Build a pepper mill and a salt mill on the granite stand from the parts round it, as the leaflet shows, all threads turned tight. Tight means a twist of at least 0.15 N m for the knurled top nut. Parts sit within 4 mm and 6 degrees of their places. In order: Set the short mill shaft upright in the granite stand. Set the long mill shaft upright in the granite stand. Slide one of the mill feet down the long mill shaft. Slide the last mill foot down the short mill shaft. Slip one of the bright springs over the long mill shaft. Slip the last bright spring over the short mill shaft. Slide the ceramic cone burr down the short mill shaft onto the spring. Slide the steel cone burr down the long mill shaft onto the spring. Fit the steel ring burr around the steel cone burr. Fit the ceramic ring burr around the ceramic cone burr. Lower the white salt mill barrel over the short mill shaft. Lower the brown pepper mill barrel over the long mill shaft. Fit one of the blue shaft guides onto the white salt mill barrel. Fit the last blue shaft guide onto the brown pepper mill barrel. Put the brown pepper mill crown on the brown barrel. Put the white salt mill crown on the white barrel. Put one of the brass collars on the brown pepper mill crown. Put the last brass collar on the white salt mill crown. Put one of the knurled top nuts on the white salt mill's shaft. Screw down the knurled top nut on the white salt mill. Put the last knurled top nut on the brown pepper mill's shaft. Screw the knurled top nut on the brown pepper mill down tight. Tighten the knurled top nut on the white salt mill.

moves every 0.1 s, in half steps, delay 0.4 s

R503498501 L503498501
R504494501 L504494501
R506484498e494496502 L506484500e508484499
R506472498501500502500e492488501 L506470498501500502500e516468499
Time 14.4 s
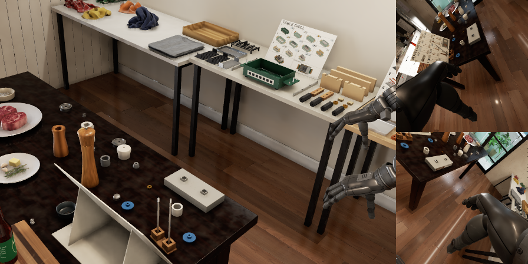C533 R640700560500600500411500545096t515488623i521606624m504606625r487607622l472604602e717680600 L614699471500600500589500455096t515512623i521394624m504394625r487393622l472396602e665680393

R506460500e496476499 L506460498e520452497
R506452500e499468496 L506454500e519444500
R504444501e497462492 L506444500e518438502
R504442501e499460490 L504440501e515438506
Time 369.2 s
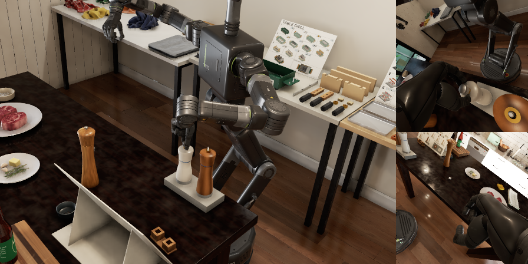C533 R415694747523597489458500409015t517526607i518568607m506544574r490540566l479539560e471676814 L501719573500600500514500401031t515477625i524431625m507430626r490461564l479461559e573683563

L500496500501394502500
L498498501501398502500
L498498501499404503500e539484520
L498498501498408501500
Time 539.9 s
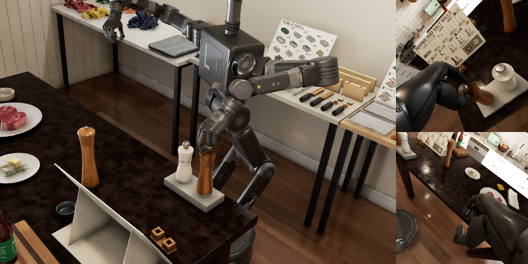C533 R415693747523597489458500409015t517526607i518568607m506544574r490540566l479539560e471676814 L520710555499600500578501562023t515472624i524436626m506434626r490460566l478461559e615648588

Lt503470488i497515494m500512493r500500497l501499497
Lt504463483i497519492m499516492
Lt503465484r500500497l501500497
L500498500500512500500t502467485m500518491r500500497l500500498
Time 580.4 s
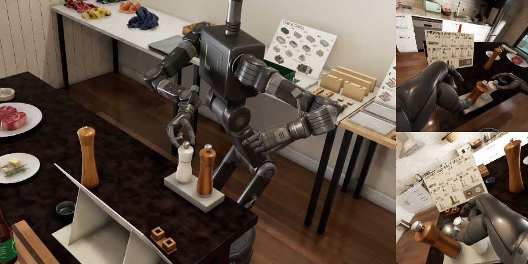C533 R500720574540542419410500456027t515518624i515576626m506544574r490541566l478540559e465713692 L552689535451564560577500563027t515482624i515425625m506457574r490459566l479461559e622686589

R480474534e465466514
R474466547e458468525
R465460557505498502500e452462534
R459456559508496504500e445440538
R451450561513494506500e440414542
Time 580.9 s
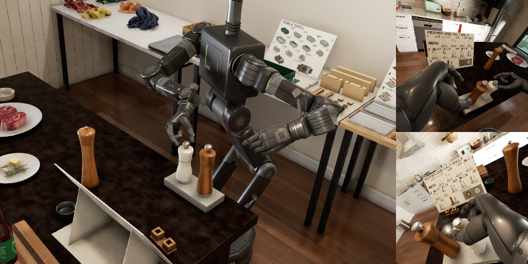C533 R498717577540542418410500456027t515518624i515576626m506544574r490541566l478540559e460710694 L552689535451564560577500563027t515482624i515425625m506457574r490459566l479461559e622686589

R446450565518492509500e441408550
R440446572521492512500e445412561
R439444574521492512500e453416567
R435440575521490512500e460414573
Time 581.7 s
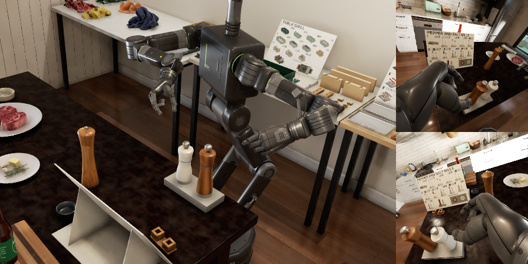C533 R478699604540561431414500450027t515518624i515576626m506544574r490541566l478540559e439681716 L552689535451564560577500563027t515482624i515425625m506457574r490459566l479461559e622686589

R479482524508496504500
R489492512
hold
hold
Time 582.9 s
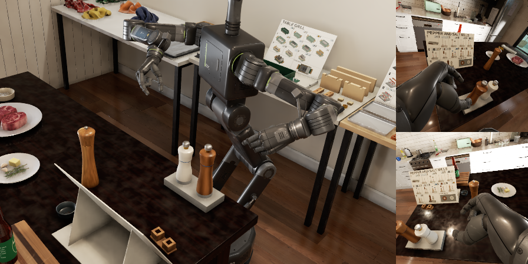C533 R468690617539571441416500445027t515518624i515576626m506544574r490541566l478540559e435671729 L552689535451564560577500563027t515482624i515425625m506457574r490459566l479461559e622685589

hold
hold
hold
hold
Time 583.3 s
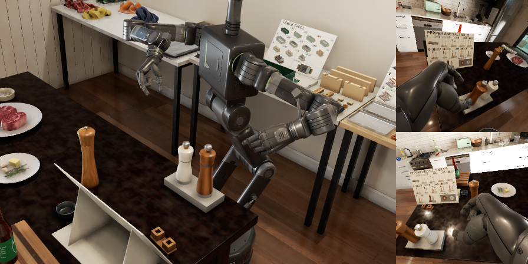C533 R468690617539571441416500445027t515518624i515576626m506544574r490541566l478540559e435671729 L552689535451564560577500563027t515482624i515425625m506457574r490459566l479461559e622685589

done
